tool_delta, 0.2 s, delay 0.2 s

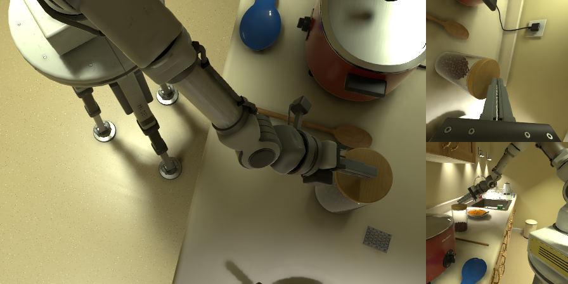R 261 768 151, 83 55 -7, 55 -83 -5, 2. Camera 972, 0 97 26, 100 0 0

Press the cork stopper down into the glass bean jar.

R500492445502500500569
